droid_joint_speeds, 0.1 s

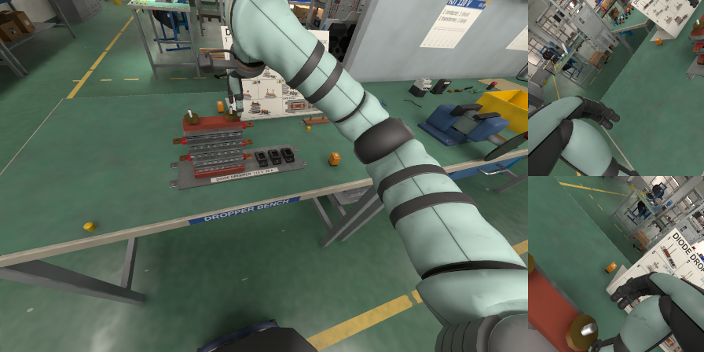R joints 97 44 -40 91 97 -126 97, 640 -104 176, 0 0 -100, 100 1 0, 53, tips 15 9 104, 20 74 105, 5 75 105. L joints 143 108 -84 103 141 -107 52, 470 368 321, 0 0 -100, -98 21 0, 72, tips 12 3 105, 21 -82 105, 5 -82 105. Torso joints 121. Base. Camera 235 -30 397, 60 -25 -76, -29 -95 9

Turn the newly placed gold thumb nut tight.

[0.06, -0.03, -0.10, 0.11, 0.09, -0.07, 0.22, 0.31, -0.004, -0.009, 0.005, 0.000, 0.000, 0.000, 0.000, 0.000, 0.000, -0.01, 0.00, 0.00, -0.01, 0.00, 0.01, -0.01, 0.10, 0.000, 0.000, 0.000, 0.000, 0.000, 0.000, 0.000, 0.000, 0.000, 0.000, 0.000, 0.000, 0.00]
